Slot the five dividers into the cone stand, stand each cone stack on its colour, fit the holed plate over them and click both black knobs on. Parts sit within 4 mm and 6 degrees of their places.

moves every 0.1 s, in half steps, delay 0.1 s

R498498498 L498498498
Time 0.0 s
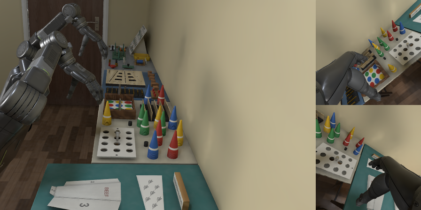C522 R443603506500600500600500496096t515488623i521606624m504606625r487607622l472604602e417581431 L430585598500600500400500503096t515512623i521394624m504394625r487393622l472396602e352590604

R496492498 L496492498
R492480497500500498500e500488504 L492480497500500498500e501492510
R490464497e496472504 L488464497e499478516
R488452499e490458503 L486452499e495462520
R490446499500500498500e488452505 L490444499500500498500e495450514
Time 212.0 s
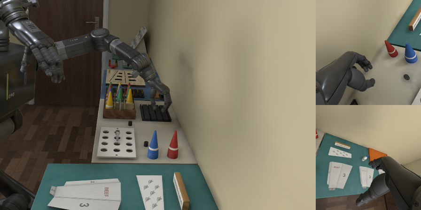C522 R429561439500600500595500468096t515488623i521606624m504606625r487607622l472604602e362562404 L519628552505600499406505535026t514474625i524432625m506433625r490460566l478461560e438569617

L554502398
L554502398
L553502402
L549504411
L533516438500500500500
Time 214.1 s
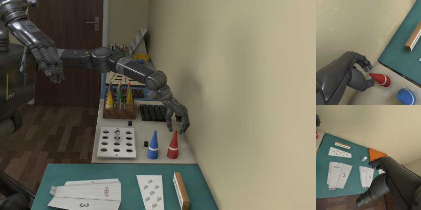C522 R429561439500600500595500468096t515488623i521606624m504606625r487607622l472604602e362562404 L534639523505600498406505534026t514474625i524432625m506432625r490460566l478461560e446584580

L498528502
L498510500
hold
Lt501496499i500501500m500502500
Lt501494499i500504500m500505500
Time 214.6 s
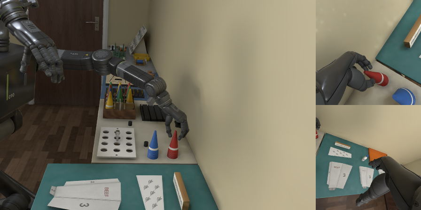C522 R429561439500600500595500468096t515488623i521606624m504606625r487607622l472604602e362562404 L534644523505600498406505534026t514473625i524433625m506433625r490460566l478461560e446587580

L498498504t501494500
Lt500497500i500504500m500505500
Lt500497500i500504500m500505500
Lt500496500i500504500m500505500
Lt500501500i500504500m501500500
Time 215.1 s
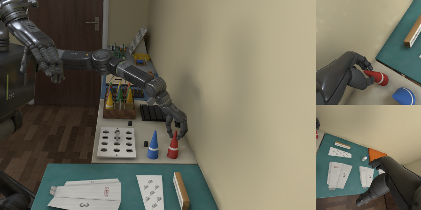C522 R429561439500600500595500468096t515488623i521606624m504606625r487607622l472604602e362562404 L534644523505600498406505534014t515468625i524439625m506439626r490460566l478461560e446587580

Li500504501m500499500
Lt500496499i499500500m500503499
Lt501490498i499501499m500505498r500500498l501500498
Lr500500497
Li500503499l501500497
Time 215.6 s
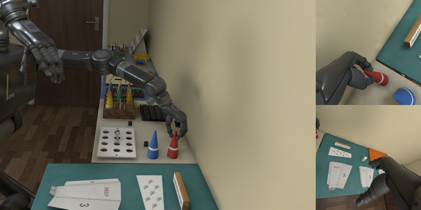C522 R429561439500600500595500468096t515488623i521606624m504606625r487607622l472604602e362562404 L534644523505600498406505534013t516468624i524439625m507440626r490460565l479461559e446587580

Lt500492498m499505498r500500497l501500497
Li499504499m499506498r500500497
Lr500500497l500500498
Lt500491498r500500497l500500498
L493492508t500491497l500500498
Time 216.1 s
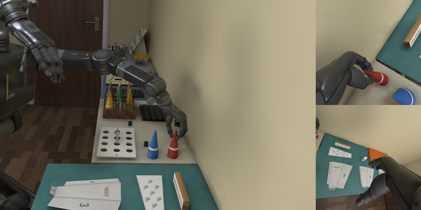C522 R429561439500600500595500468096t515488623i521606624m504606625r487607622l472604602e362562404 L534644523505600498406505534012t515467625i523440625m506440626r490460561l479461555e446587580

L485478519r500499497l500499498
L471466540t500490497l500499498
L453460565
L440460580i500504498m500506497r499499499l500499499
L436460586t500489497i499505498m500507497r499499499l500499499e472442612
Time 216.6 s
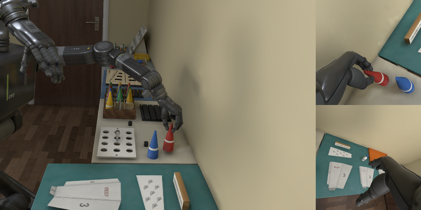C522 R429561439500600500595500468096t515488623i521606624m504606625r487607622l472604602e362562404 L526637534505600498406506534012t515467624i523440625m506440626r490459557l479460552e445576598

L434460587
L433460589i499504499r500499499l500499499
L433460589
L436460588e449476597
L436458588e443480592
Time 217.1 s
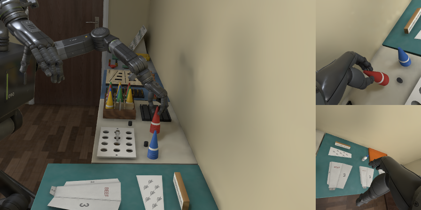C522 R429561439500600500595500468096t515488623i521606624m504606625r487607622l472604602e361562404 L510628555505600498406506534012t515467624i523440625m506440626r490458556l478458551e434567624

L436460588e437488592
L433458589e431492589
L433460589
L436460588
L436460588
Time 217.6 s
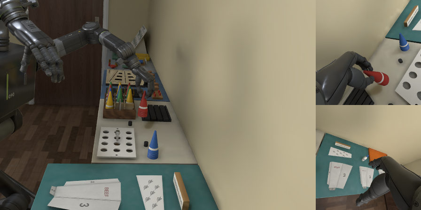C522 R429561439500600500595500468096t515488623i521606624m504606625r487607622l472604602e362562404 L495619574505600498406506534012t515467624i523440625m506440626r490458556l478458551e421565642

L436458588
L436458588
L436460588
L436460588
L436460588
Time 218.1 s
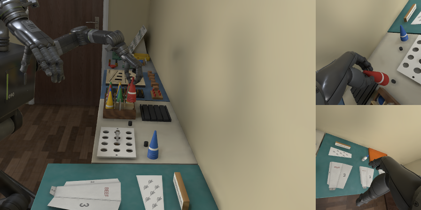C522 R429561439500600500595500468096t515488623i521606624m504606625r487607622l472604602e362562404 L478609597505600498406506534012t515467624i523440625m506440626r490458556l478458551e398576662

L436464588
L440488580
L451522567
L467560546
L484586523
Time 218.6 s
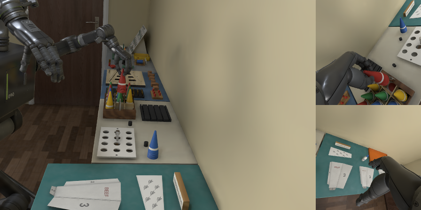C522 R429561439500600500595500468096t515488623i521606624m504606625r487607622l472604602e362562404 L465611615505600498406506534012t515467624i523440625m506440626r490458556l478458551e382592669

L496588506
L500572500
L500544498
hold
hold
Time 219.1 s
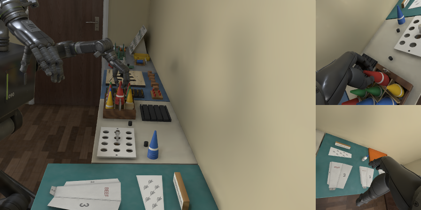C522 R429561439500600500595500468096t515488623i521606624m504606625r487607622l472604602e362562404 L464626615505600498406505534012t515467624i523440625m506440626r490458556l478458551e378597670

L500498500
hold
hold
hold
L502498498
L502500496
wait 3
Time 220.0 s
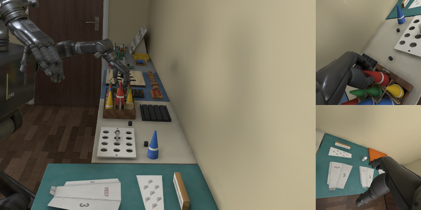C522 R429561439500600500595500468096t515488623i521606624m504606625r487607622l472604602e362562404 L465626615505600498406505534012t515467624i523440625m506440626r490458556l478458551e378597669

L500496502
L502496504
L502500504
L502506502
L500508500
L500508498
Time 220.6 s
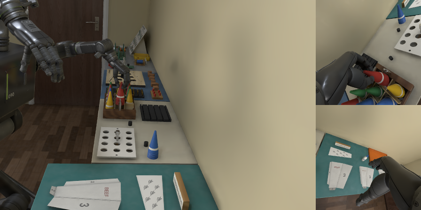C522 R429561439500600500595500468096t515488623i521606624m504606625r487607622l472604602e362562404 L465627616505600498406505534012t515467624i523440625m506440626r490458556l478458551e378597670

L500510498
L500510498
L498506500
hold
hold
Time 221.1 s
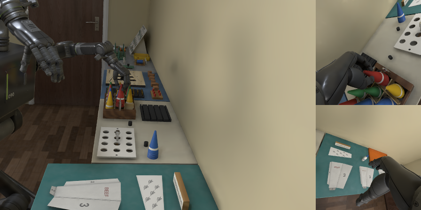C522 R429561439500600500595500468096t515488623i521606624m504606625r487607622l472604602e362562404 L465629616505600498406505534012t515467624i523440625m506440626r490458556l478458551e377597670

hold
L496502500504500496500
L492506501509500493500
L494510502
L496514500
L500526498
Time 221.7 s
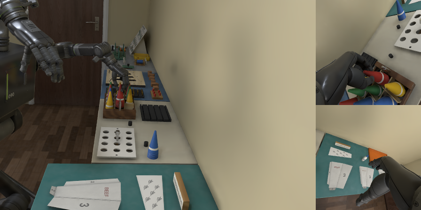C522 R429561439500600500595500468096t515488623i521606624m504606625r487607622l472604602e362562404 L464631616508600502406507534012t515467624i523440625m506440626r490458556l478458551e376599670

L500536496
L500538496
L500530496
L500520498
L500512498t499492498i500503499m500506498r500499500
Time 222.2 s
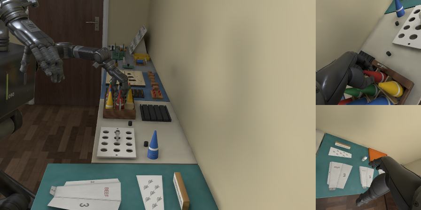C522 R429561439500600500595500468096t515488623i521606624m504606625r487607622l472604602e362562404 L464639616508600502406507534012t515467624i523440625m506440626r490458556l478458551e375599670

L500506498t500497499i500501499m500502499r500499500
Lt500501500i500499500m500499500r500501500
Lt500501500i500498500r500501500
Lt500502500i500498500m500498500
Lt500502500i500497500m500497500
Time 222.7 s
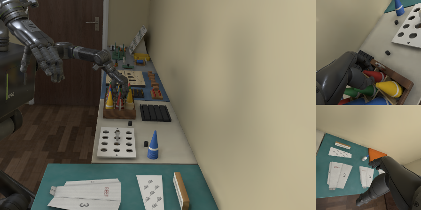C522 R429561439500600500595500468096t515488623i521606624m504606625r487607622l472604602e362562404 L464640616508600502406507534015t515469625i524438625m506438626r490458556l478458551e375599670

Lt500505500i500495501m500493500r500500501l500501501
Lm500495500r500502503
Li500497500r500501506l501502505
Ll501501504
L500494500r500500503l501501506
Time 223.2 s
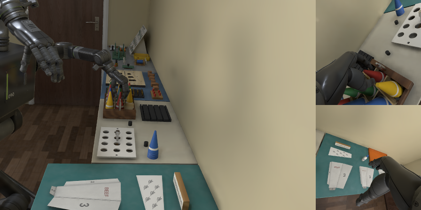C522 R429561439500600500595500468096t515488623i521606624m504606625r487607622l472604602e362562404 L464640616508600502406507534026t515473625i524433625m506432626r490460560l478460554e375599670

L498474500r500500502
L500450496r500500502l500501504
L505430484r500500502l500500502
L516424469r500500502l500500501
L530446440r500500502
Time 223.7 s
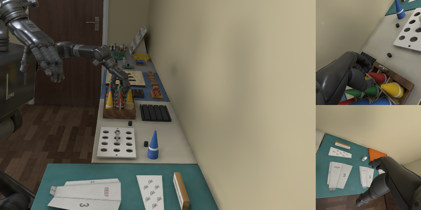C522 R429561439500600500595500468096t515488623i521606624m504606625r487607622l472604602e362562404 L465630614508600502406507534026t515474625i524433625m506432626r490460564l479461559e379596669

L544478413
L552498397498500502500
L552504395e600426453
L552504395
L550502395
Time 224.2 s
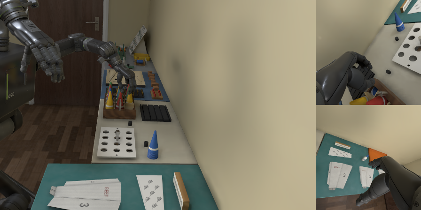C522 R429561439500600500595500468096t515488623i521606624m504606625r487607622l472604602e362562404 L476626592507600501406506534026t515474625i524433625m506432626r490460566l479461560e403578660

L550502395498500500500
L550502395
L552502395498500500500e582468416
L552502395e577470407
L552500395498500500500e569476405
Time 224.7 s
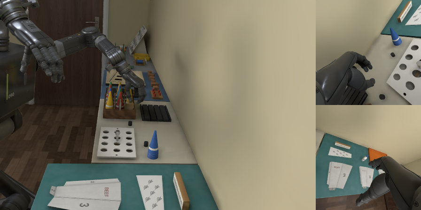C522 R429561439500600500595500468096t515488623i521606624m504606625r487607622l472604602e362562404 L489628566506600500406506534026t515474625i524433625m506432626r490460566l479461560e425569640

L550502395
L550502397498500500500
L549502399
L549502399498500500500e544502395
L549502399
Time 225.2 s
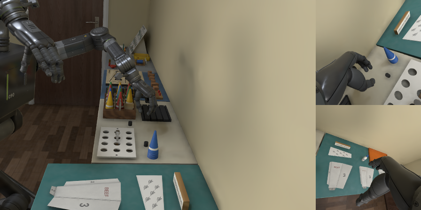C522 R429561439500600500595500468096t515488623i521606624m504606625r487607622l472604602e362562404 L502629540505600500406505534026t515474625i524433625m506432626r490460566l479461560e439568615

L549502401498500500500
L545504409
L531514438
L516524469
L505518492
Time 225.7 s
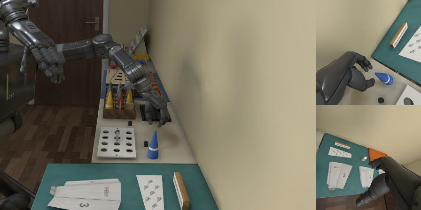C522 R429561438500600500595500468096t515488623i521606624m504606625r487607622l472604602e362562404 L513631519504600499406504534026t515474625i524433625m506432626r490460566l479461560e445573594

L500506502
hold
hold
hold
hold
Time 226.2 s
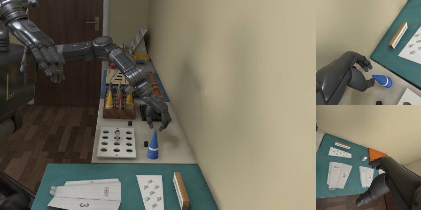C522 R429561439500600500595500468096t515488623i521606624m504606625r487607622l472604602e362562404 L513633518505600499406505534026t515474625i524433625m506432626r490460566l479461560e445574594

hold
L498496506
hold
hold
L498498502
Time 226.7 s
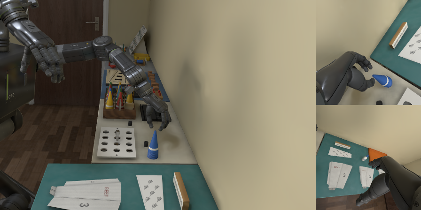C522 R429561439500600500595500468096t515488623i521606624m504606625r487607622l472604602e362562404 L513633519505600499406505534026t515474625i524433625m506432626r490460566l479461560e445574594

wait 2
L496520502
L494542502e504518496
L496556502e504522494
L498548502e505518492
L498530502
